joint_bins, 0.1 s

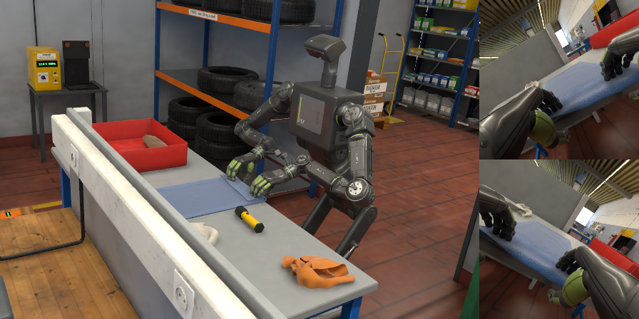R joints 23 41 -73 133 -27 -76 85, 386 -80 857, 44 17 -88, 90 0 44, 45, tips 15 18 124, 21 77 125, 4 79 125, -12 78 122, -27 79 109. L joints 31 41 -82 133 -25 -80 89, 383 69 858, 42 -18 -89, -90 1 -43, 46, tips 15 -17 125, 21 -77 125, 4 -78 125, -12 -78 122, -27 -79 109. Torso joints 430. Base. Camera 1439 1481 1670, -52 -78 -36, -84 53 8

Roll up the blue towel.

126 128 127 127 120 130 130 107 128 121 129 128 131 129 128 130 129 128 128 128 128 128 128 126 129 127 127 120 130 130 106 128 132 129 128 125 129 128 127 129 128 128 128 128 128 128 128 128 128 128
